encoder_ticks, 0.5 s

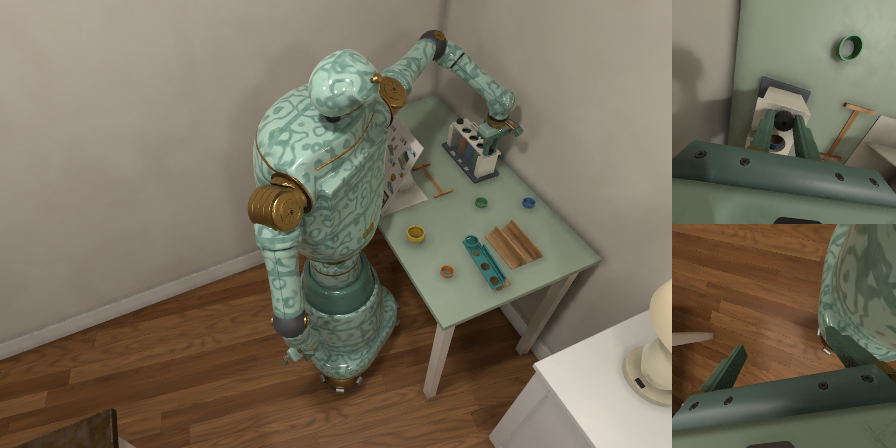R joints 25 26 -124 52 -121 30 -117, 22 -298 480, -41 -5 -91, 20 97 -15, 110. L joints 62 98 -86 98 110 -70 -11, 297 584 889, 0 0 -100, -50 -87 0, 26. Torso joints 351. Base. Camera 602 -669 1956, -42 49 -77, 82 57 -8
2329,2343,641,2641,674,2394,717,110,2752,3166,1073,3164,3301,1250,1927,26,351,0,0,2048

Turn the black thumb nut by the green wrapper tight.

2329,2344,640,2642,673,2394,719,110,2803,3164,1029,3168,3289,1239,1200,18,351,0,0,2048
